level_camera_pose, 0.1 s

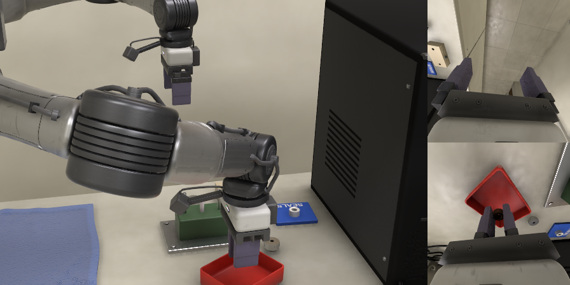R 52 592 875, 0 100 0, -24 0 97, 19. L -75 489 1341, 0 100 0, -23 0 97, 94. Camera 650, 0 42 91, 100 -1 0
R513648469500600500476500597019 L481622585500600500477500597094

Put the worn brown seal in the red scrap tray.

R513653469500600500476500597000
